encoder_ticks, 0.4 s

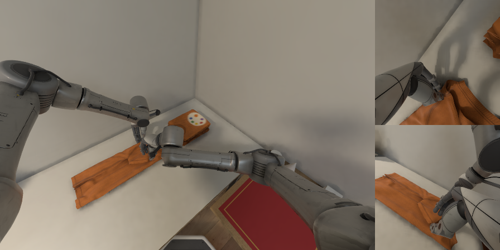R joints 47 15 -70 104 28 -59 52, 508 190 74, -12 23 -96, 70 71 8, 28, tips 15 29 134, 25 72 135, 7 73 135, -11 73 131. L joints 84 45 -115 93 81 -61 98, 629 251 29, -50 -6 -86, -71 -54 45, 0, tips 17 -42 135, 25 -58 136, 6 -57 136, -11 -51 132. Torso joints 750. Base. Head 0 46. Camera 137 2 670, 69 0 -72, 0 -100 0
2580,2219,1249,3231,2362,1376,2643,28,15,29,134,25,72,135,7,73,135,-11,73,131,3006,2561,739,3101,2974,1357,3160,0,17,-42,135,25,-58,136,6,-57,136,-11,-51,132,750,0,0,2048,2049,2573

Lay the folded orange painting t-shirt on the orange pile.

2580,2216,1241,3220,2352,1384,2652,19,16,37,132,25,67,134,7,72,135,-11,71,131,3003,2559,738,3097,2973,1359,3160,0,19,-60,128,23,-46,132,6,-50,133,-11,-51,132,753,0,0,2048,2049,2572
